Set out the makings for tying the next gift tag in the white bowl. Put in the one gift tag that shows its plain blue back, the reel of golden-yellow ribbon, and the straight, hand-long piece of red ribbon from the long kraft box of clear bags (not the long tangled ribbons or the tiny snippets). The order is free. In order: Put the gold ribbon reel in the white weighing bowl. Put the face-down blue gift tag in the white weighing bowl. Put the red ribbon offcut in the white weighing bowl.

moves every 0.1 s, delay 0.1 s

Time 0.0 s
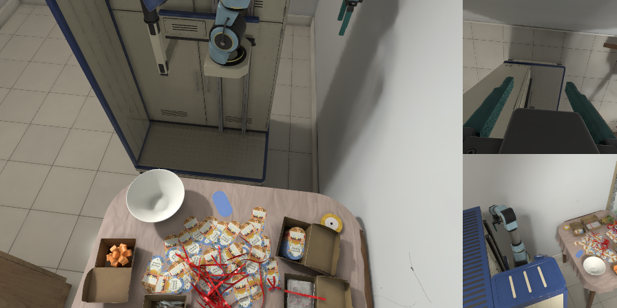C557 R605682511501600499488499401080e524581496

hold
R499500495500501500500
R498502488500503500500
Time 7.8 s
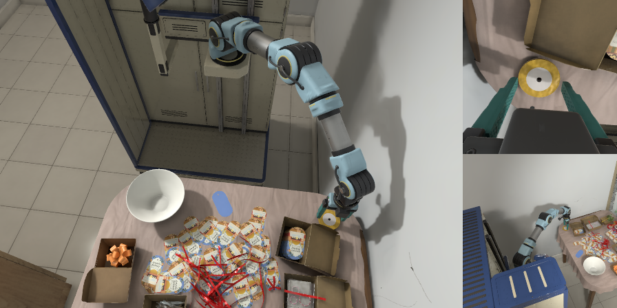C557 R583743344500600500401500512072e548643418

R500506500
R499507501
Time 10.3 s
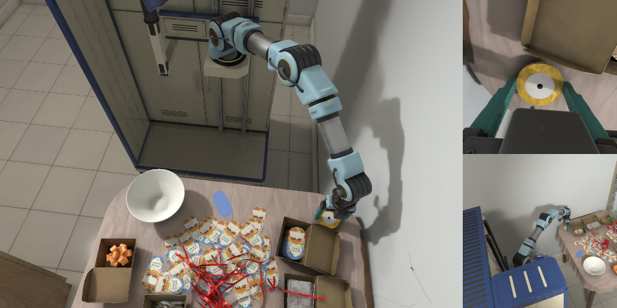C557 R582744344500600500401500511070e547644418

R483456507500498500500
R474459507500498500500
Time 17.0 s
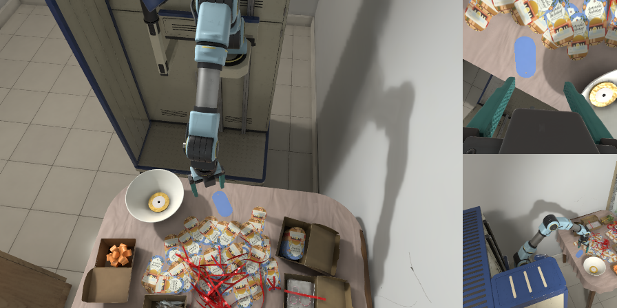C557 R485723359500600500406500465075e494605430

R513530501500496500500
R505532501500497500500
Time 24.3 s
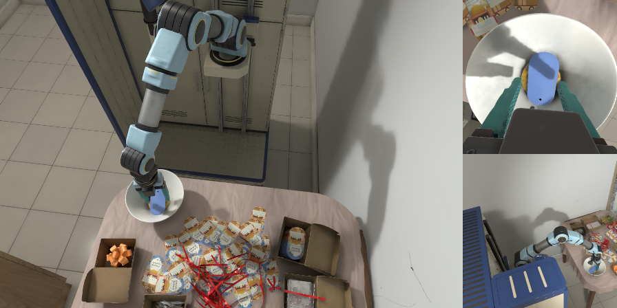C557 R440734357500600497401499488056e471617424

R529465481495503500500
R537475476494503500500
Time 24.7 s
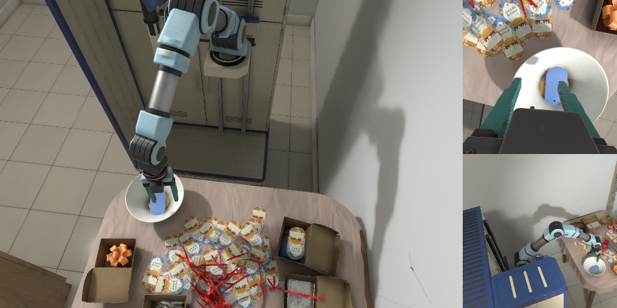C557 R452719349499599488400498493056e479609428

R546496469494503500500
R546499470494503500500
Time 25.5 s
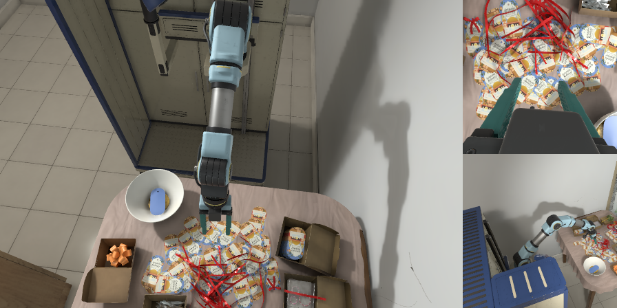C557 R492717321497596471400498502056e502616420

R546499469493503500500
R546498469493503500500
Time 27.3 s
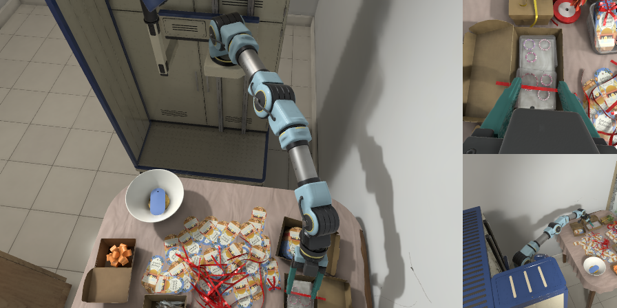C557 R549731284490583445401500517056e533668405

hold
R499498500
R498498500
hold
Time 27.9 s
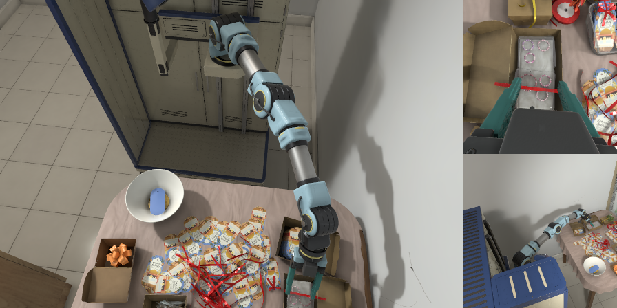C557 R549730283490583445401500517056e532668405

hold
R500501501499500500467
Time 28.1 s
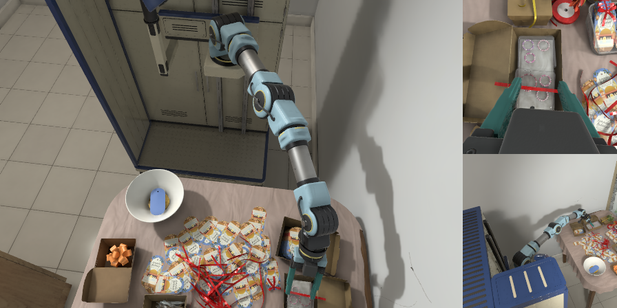C557 R549730283490583445401500517056e532667405

R499506500
R500509499
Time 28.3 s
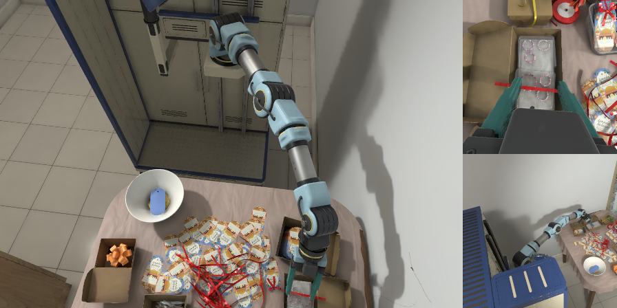C557 R549731283490583445401500517050e533666405

R499511499
R500509500
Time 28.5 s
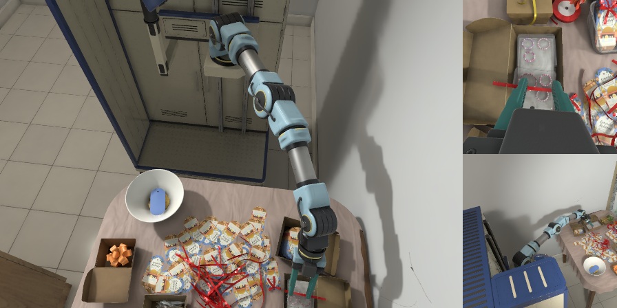C557 R549733283490583445401500517032e533669405

R500506500
R500502500
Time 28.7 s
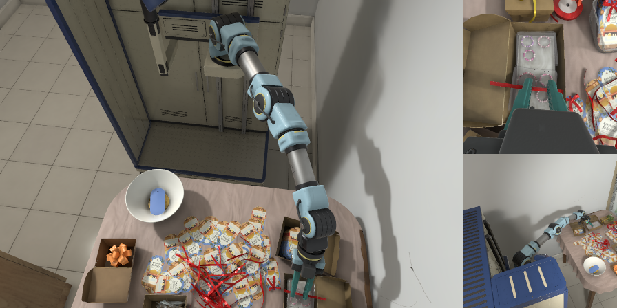C557 R549735283490583445401500517023e532670405

hold
R500499501
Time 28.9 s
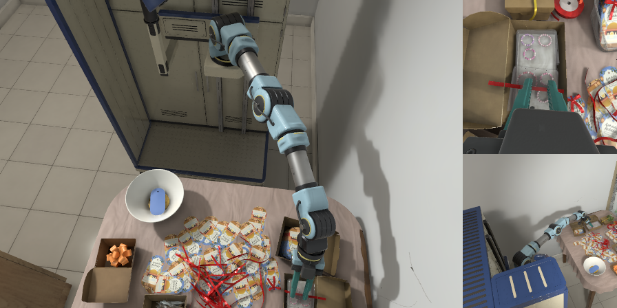C557 R549736283490583445401500517023e532672404

hold
hold
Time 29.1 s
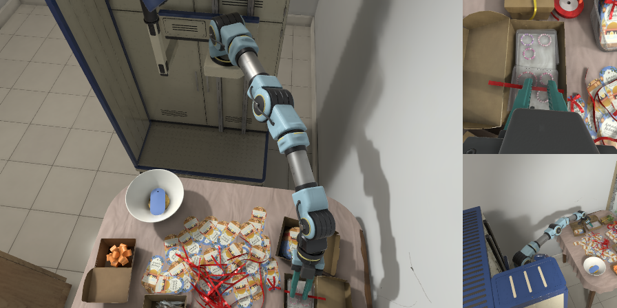C557 R549736283490583445401500517023e532671405

R500499501500500500490
R500499501500500500490
R500498500499500500490
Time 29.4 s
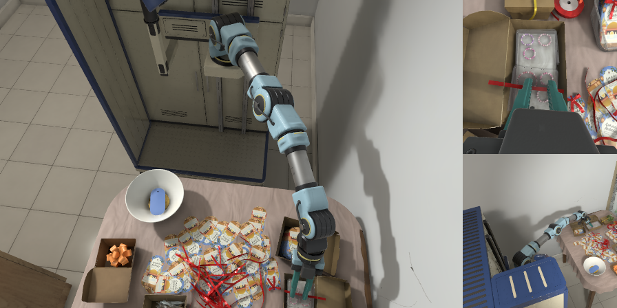C557 R549736283490583445401500517019e532671405

R499498500499500500494
hold
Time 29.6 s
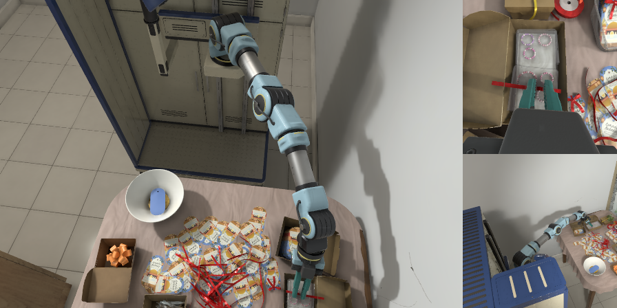C557 R549736283490582444401500517009e533671405

R500500501500500500495
R500499501
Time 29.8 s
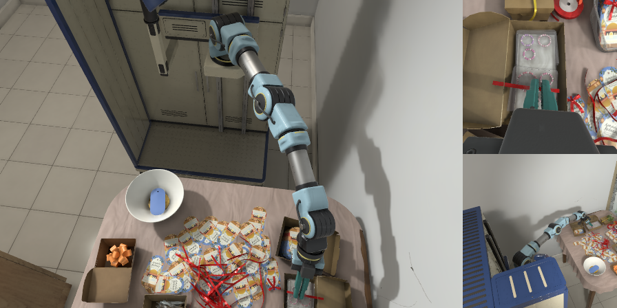C557 R549736283490582444401500517004e533670405

hold
hold
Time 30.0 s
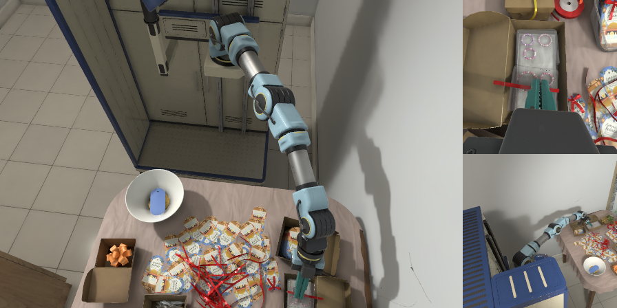C557 R549736283490582444401500517001e533670405

hold
R500493500
R500487500
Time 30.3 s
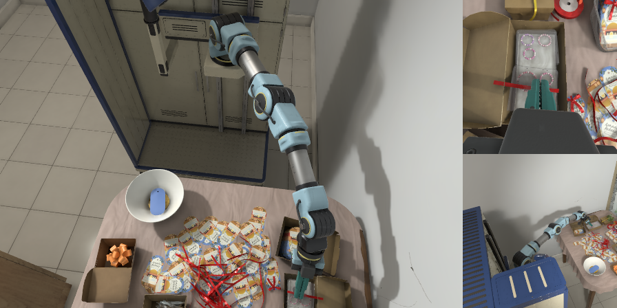C557 R549736283490582444401500517001e533670405

R499481501
R499478501
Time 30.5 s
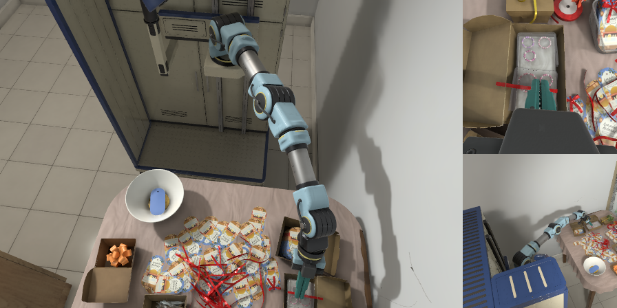C557 R549734283490582444401500517001e533669405

R500480501
R500487501
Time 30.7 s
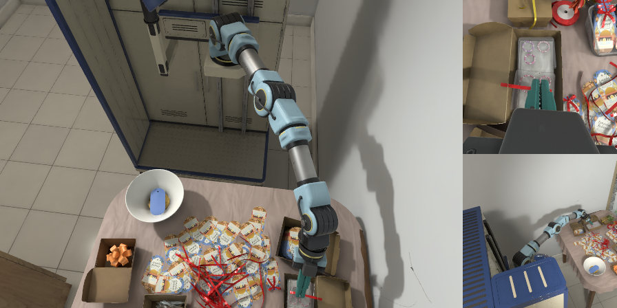C557 R549729283490582444401500517001e533666405

R500492500
hold
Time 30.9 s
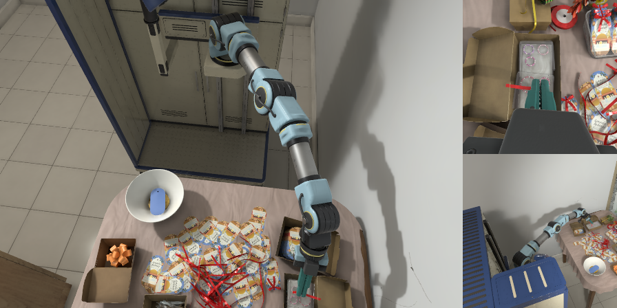C557 R549726283490582444401500517001e533664405

hold
R500499501
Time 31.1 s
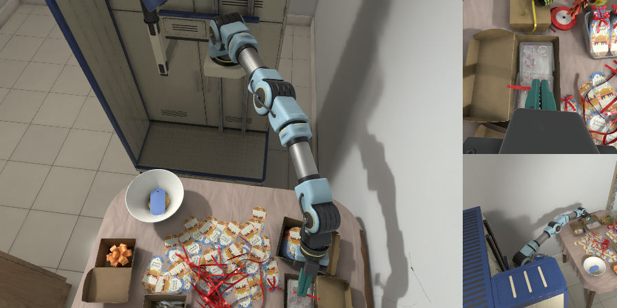C557 R549726283490582444401500517001e532665405

hold
hold
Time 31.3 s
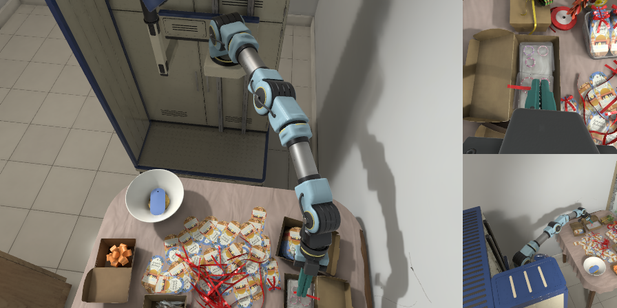C557 R549726283490582444401500517001e533665405

hold
R496493503501500500500
R491486506
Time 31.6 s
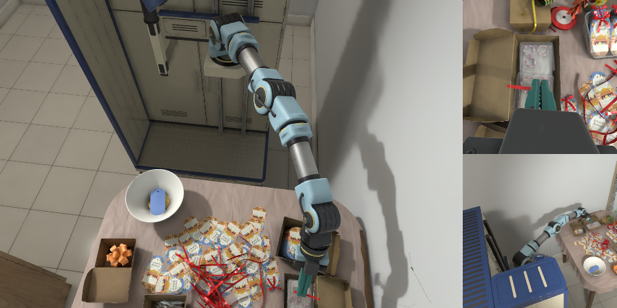C557 R549726283490582444401500517001e533664405

R483476511501500499500
R478469515502499499500
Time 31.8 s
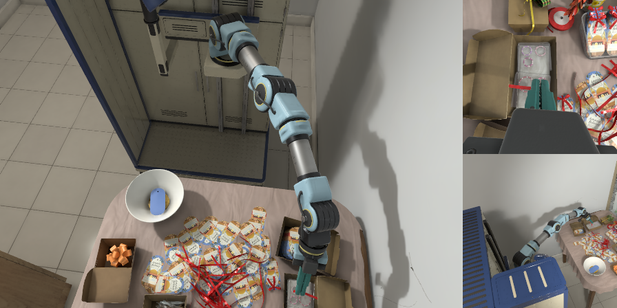C557 R547723284490583445401500517001e533659406

R472466519503500499500
R469470521503500500500
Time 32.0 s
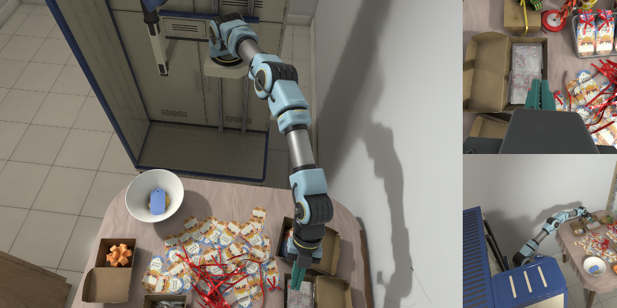C557 R543719286491583445401500517001e532648409

R464476523502500500500
R460483526503500500500
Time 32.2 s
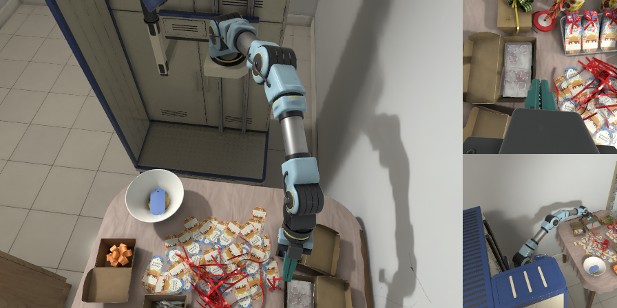C557 R535710291491584447401500516001e529637412

R458490528503500500500
R456494528503500500500
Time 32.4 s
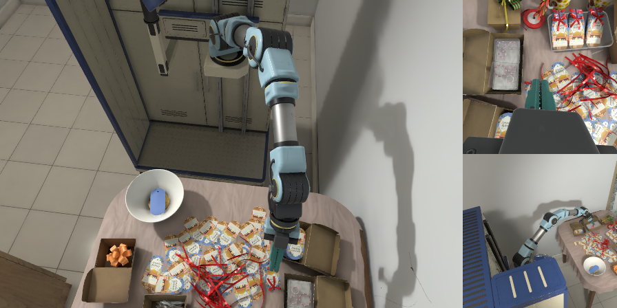C557 R526707297492585449401500516001e525628416

R455497529503500499500
R454499530503500499500
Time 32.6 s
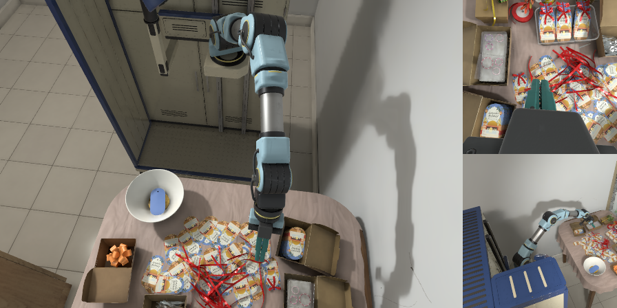C557 R517706303492586450401500516001e520620420

R455499529503500500500
R456499529503500500500
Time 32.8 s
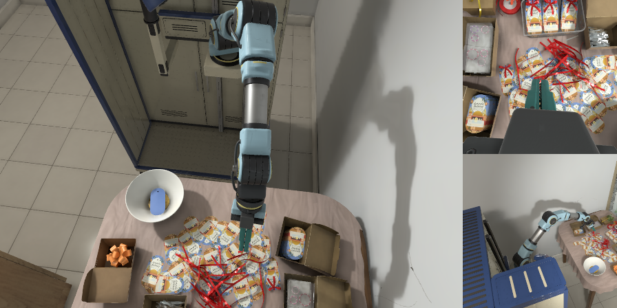C557 R506706310492587452401500516001e514614423

R455499529503501499500
R454499529503501499500
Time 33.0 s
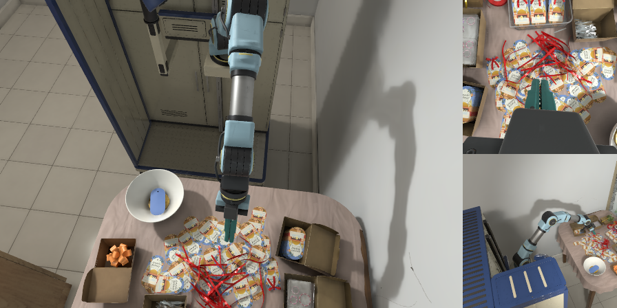C557 R497706316492588454401500516001e509610426

R455499529503500500500
R455498529503500500500
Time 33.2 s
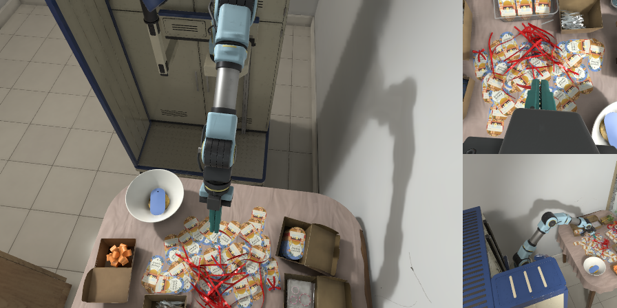C557 R487706322493589455401500517001e502606429

R454499529503500499500
R454500530503500499500
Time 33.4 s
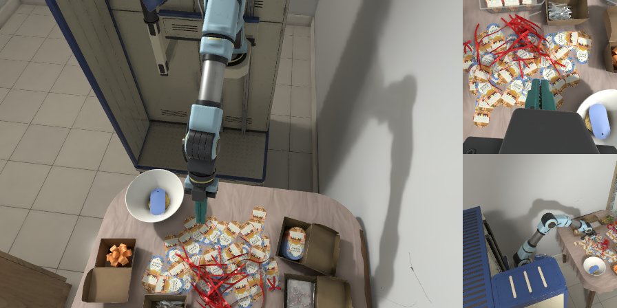C557 R477705329493590457401500517001e497603432

R455499530503500500500
R455499529503500500500
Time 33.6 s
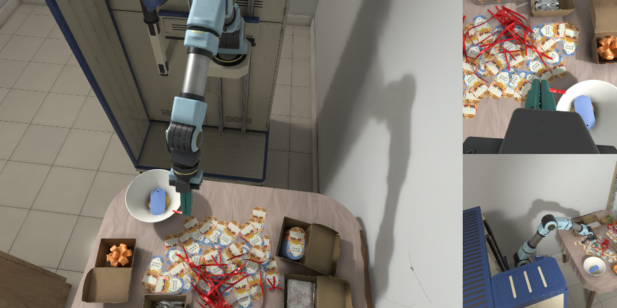C557 R467706335493591459401500517001e490600435

R456500528503500499500
R456501528503500499500
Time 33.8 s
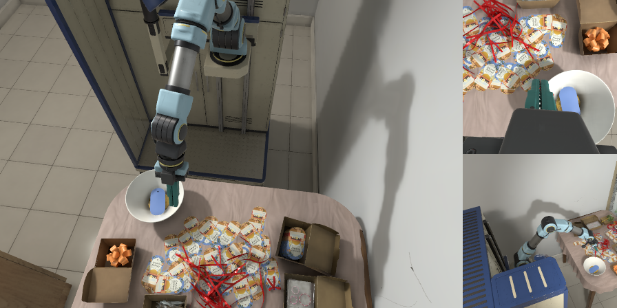C557 R457706342493592461401500517001e485599438

R460502525
R463507524502500500500
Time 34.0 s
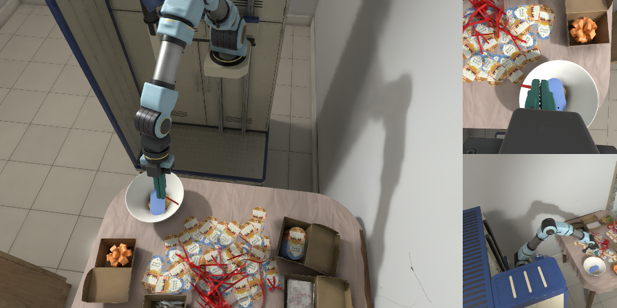C557 R447706348494593463401500517001e479598441

R473515518503500500500
R483522511
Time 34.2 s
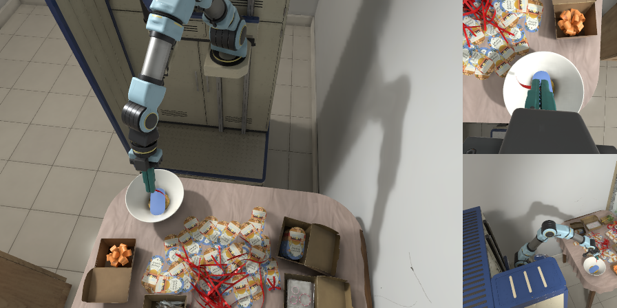C557 R439707353494593464401500517001e474598443

R492520505501500500500
R498514502
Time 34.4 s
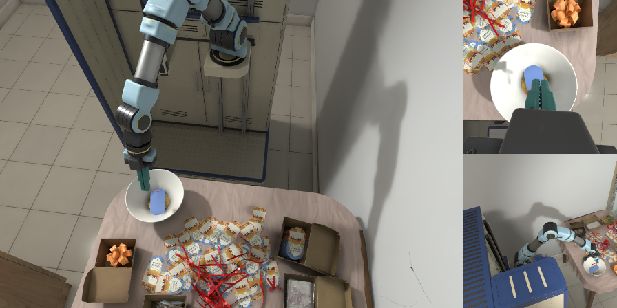C557 R435712356494594466401500517001e471599442

R501507501
hold
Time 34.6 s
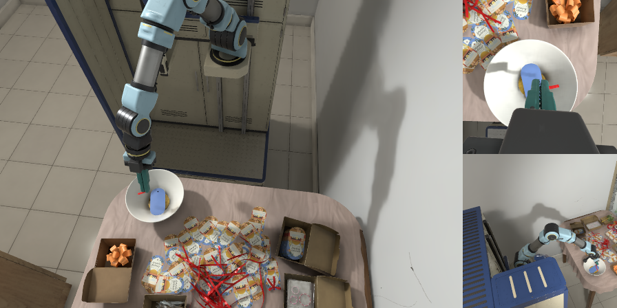C557 R434716356494594466401500516001e470601440

R500499500
hold
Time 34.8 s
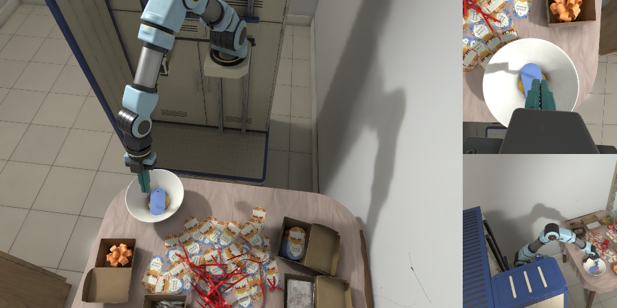C557 R434716356494594466401500517001e470601440

hold
hold
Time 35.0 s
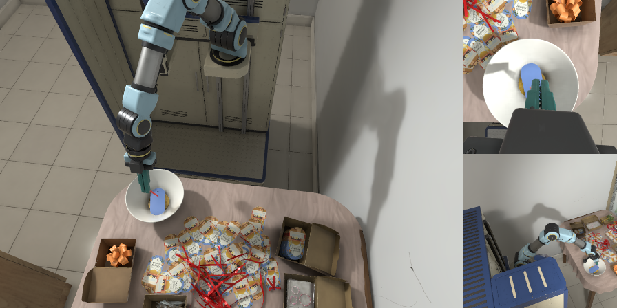C557 R434716356494594466401500517001e470601440

hold
R501500500
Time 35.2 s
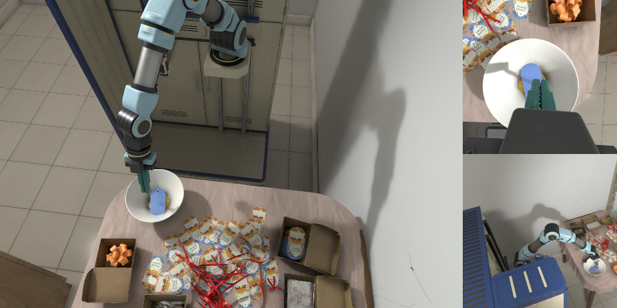C557 R434716356494594466401500517001e470601440

hold
hold
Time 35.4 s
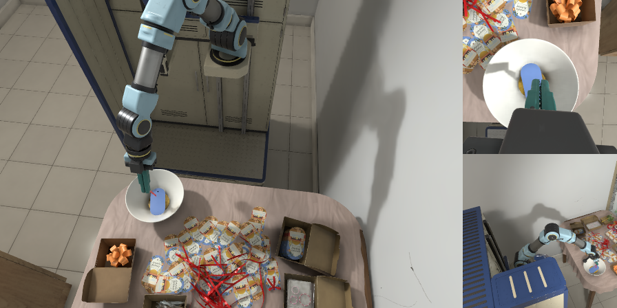C557 R434716356494594466401500517001e470601440

hold
R500505501
